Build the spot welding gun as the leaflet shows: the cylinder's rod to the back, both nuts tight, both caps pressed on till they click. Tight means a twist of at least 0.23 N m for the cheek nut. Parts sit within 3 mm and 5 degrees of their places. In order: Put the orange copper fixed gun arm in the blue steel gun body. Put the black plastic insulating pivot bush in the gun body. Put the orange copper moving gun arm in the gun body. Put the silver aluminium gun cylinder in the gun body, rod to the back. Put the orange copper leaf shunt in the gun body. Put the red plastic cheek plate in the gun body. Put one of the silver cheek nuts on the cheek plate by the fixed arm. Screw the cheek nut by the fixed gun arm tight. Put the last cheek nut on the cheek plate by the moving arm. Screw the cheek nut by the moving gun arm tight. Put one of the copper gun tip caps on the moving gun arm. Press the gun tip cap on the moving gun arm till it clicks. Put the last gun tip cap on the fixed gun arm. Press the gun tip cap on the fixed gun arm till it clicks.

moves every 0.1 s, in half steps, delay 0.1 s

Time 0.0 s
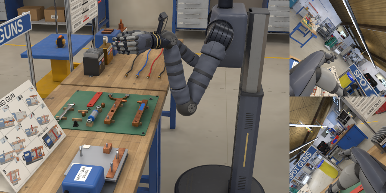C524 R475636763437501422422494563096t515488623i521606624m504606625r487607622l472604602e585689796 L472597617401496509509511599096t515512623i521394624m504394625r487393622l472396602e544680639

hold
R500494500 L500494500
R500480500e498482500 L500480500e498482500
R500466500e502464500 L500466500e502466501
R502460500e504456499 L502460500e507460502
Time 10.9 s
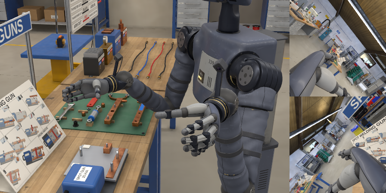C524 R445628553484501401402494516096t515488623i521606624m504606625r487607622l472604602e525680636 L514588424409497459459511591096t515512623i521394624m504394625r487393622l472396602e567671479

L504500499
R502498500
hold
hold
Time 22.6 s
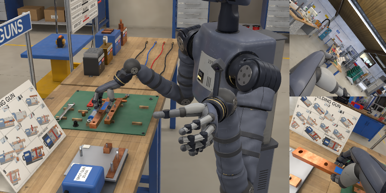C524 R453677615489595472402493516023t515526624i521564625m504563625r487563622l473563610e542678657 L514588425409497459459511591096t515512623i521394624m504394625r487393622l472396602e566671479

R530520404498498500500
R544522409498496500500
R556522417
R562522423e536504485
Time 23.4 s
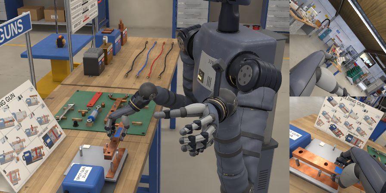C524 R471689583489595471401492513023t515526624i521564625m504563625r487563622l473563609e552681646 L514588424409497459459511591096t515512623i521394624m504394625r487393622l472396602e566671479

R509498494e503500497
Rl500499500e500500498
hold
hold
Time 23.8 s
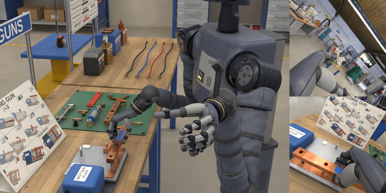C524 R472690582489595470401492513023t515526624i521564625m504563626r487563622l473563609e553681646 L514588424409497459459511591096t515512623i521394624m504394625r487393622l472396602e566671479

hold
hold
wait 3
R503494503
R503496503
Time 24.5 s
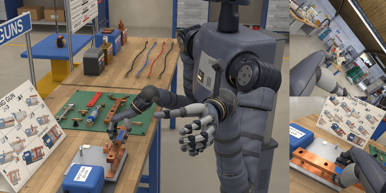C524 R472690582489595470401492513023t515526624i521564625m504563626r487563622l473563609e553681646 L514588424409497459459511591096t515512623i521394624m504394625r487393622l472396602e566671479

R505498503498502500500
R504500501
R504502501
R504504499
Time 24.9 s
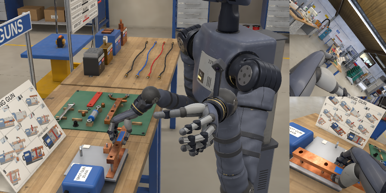C524 R472692582488595470401492514023t515526624i521564625m504563626r487563622l473563609e554681647 L514588424409497459459511591096t515512623i521394624m504394625r487393622l472396602e566671479

R502504501
R502502501
R502498501
R502496501
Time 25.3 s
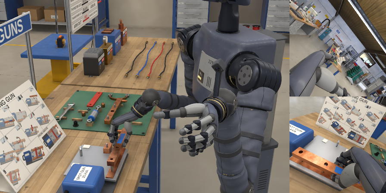C524 R472694582488595470401493514023t515526624i521564625m504563626r487563622l473563609e556680647 L514588424409497459459511591096t515512623i521394624m504394625r487393622l472396602e566671479

hold
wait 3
R502492501500500502500t499534487i499484495m501491496
R502494501
R502496501
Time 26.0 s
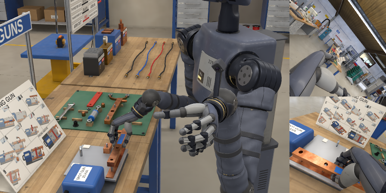C524 R472695582488595470401492514023t515526624i521564625m504563626r487563622l473563609e556680648 L514588424409497459459511591096t515512623i521394624m504394625r487393622l472396602e566671479

R502500501
R502504501
R502510501
R502514501
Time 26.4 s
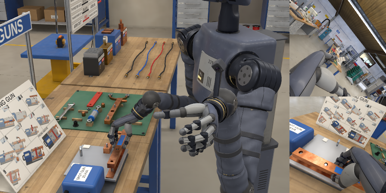C524 R472697582488595470401492514023t515526624i521563625m504563626r487563622l473563609e557680648 L514588424409497459459511591096t515512623i521394624m504394625r487393622l472396602e566671479

R502514501
R502510501
R502506501500500502500
R502508500t500526491i499488496m500493497r501497499l500499500
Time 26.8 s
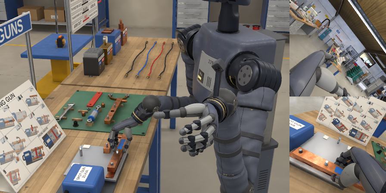C524 R472701582488595470401492514023t515526624i521563625m504563626r487563622l473563609e558680648 L514588424409497459459511591096t515512623i521394624m504394625r487393622l472396602e566671479

R502504500t500509498i500496499m500498499r500499500
R502502501t500499500i500501500m500501500r500501500l500501500
Rt500498500i501502500m500502500r500502500l500502500
Rt500497500i500503500m500504500r500503500l500503500
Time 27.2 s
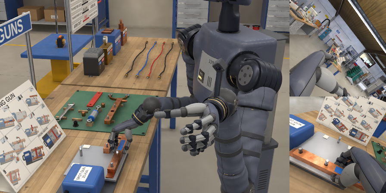C524 R472702582487594470401491514025t515525625i521565626m504564626r487564622l472564609e559679649 L514588424409496459459511591096t515512623i521394624m504394625r487393622l472396602e566671479

Rt500496500i500504500m500505500r500504500l500505500
Rt500495500i500507500m500509500r500507500l500509500
Rt500498500i500505500m500510500
Ri500502500m500510500r500505500
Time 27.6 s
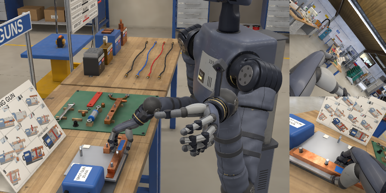C524 R473702582487594470401491514034t515520625i521571626m504567625r487569622l473571609e559679649 L515588424409496459459510591096t515512623i521394624m504394625r487393622l472396602e566671479

Rt500501500m500509501r500505500
R494498501t500501500m499509501
R493492504t500501500m499510501r500504500
R493486506r500504500e485500508
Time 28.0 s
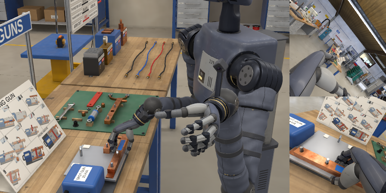C524 R474702582487595470401491514035t515521625i521572626m504569624r488571621l473574609e560679648 L515588424409496459459510591096t515512623i521394624m504394625r487393622l472396602e566671479

R496474507m500509501
R500464508r500501500
R502452508m500497501r500498500
R503446503m500494500
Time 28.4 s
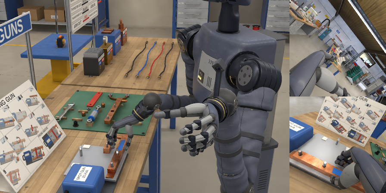C524 R473697583487594470401491514039t515521625i521572626m504578625r488575621l473574609e557680649 L514588424409497459459511591096t515512623i521394624m504394625r487393622l472396602e566671479

R502454501
R500468500
R500484500
Rm500499500
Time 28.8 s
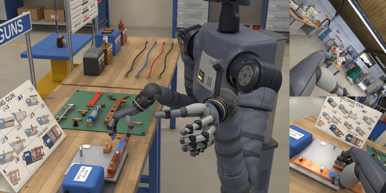C524 R473687584487594470401491514036t515521625i521572626m504573625r488573621l473574609e554681647 L514588424409496459459511591096t515512623i521394624m504394625r487393622l472396602e566671479

hold
hold
hold
hold
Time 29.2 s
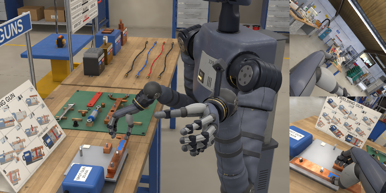C524 R473686584487594470401491514036t515521625i521572626m504572625r488573621l473574609e554681647 L514588424409496459459511591096t515512623i521394624m504394625r487393622l472396602e566671479

R498502500
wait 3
Rt500499500i500502500
Rt500492501i499510502m500491494r500494498l500499500
Rt500481501i497521501m501476477r501481487l503486496
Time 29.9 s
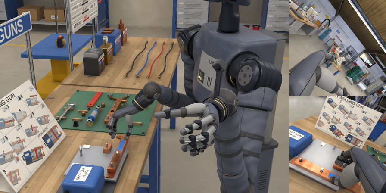C524 R473687584487595470401491514037t515521625i521573626m504572625r488572621l473574609e554681647 L514588424409496459459511591096t515512623i521394624m504394625r487393622l472396602e566671479

Rt500474500i495529499m502474462r502470468l506469480
Rt500475498i495523497m503484462r502474453l506467462
Rt500483497i497514497m502494472r502487462l502480460
Rm500499487l501494472
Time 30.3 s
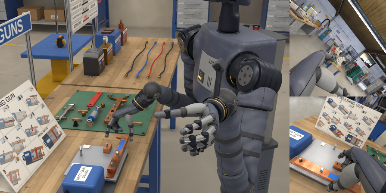C524 R473687584487595470401491514062t515496625i516601625m506545589r489542590l478544590e554681647 L514588424409496459459511591096t515512623i521394624m504394625r487393622l472396602e566671479

Rm500499494l500500487
Rr500500495l501501494
R495500503500502500500t500508501i499492501
R490500511498508500500t500511501i499489501m500500499
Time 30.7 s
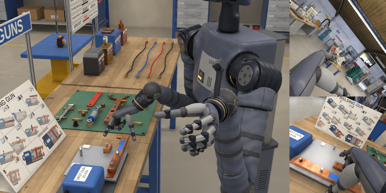C524 R473687584487595470401491514072t515488623i515605624m506544575r490540568l479539561e554681647 L514588424409496459459511591096t515512623i521394624m504394625r487393622l472396602e566671479

R481500523496516499500t500513501i500488501
R468500539494524499500t500512500i500487500
R460500549492530502500t500512500i500487500e499500494
R459500553492536502500t500513500i500487500e489500505
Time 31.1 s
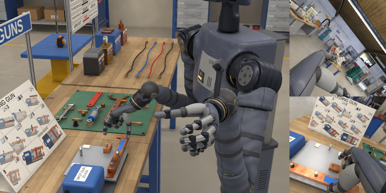C524 R469687589484594469404492525051t515502624i515591625m506544574r490540566l479539560e554681646 L514588424409496459459511591096t515512623i521394624m504394625r487393622l472396602e566671479

R460500557492536502500t500513500i500487500e482498512
R461500559490536502500t500511500i500490500e490498509
R462500563490536502500t500509500i500495500e500500498
R461502567491534504500t500502500i500497500e502500493
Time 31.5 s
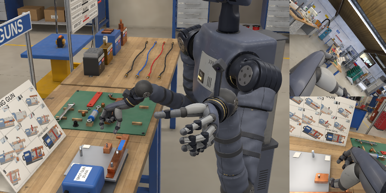C524 R459687602473591468416494553026t515518624i515574625m506544574r490540566l479539560e552681647 L514588424409496459459511591096t515512623i521394624m504394625r487393622l472396602e566671479

R456504572489532507500t500502500
R451508578489528507500i500496500
R444512583489522507500t501509498i501490498m500500498r500501498l500500498e488496519
R441514586487516507500t500503500i500497500m499500500r500501500l500500499e485492530
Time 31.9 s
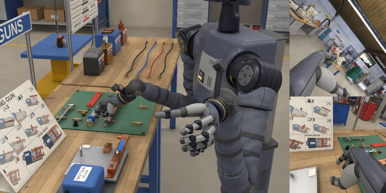C524 R448688619462587468430496571022t515521624i515571625m506544574r490540566l479539560e551680648 L514588424409496459459511591096t515512623i521394624m504394625r487393622l472396602e566671479

R439516589488508509500t500499500i500502500m500500501l500499500e485488539
R439518589490500509500r500500501l500500501e485484549
R441520588490494509500e483476560
R441524588488486509500t500499500
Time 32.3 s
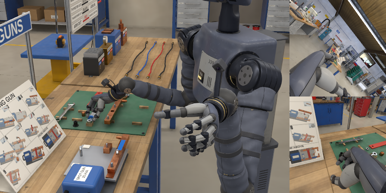C524 R436691635457582463433498574020t515522624i515570625m506544574r490540566l479539559e548678655 L514588424409496459459511591096t515512623i521394624m504394625r487393622l472396602e566671479

R441528586490482509500
R443528580490480509500
R454524567491482506500
R468518547495486503500
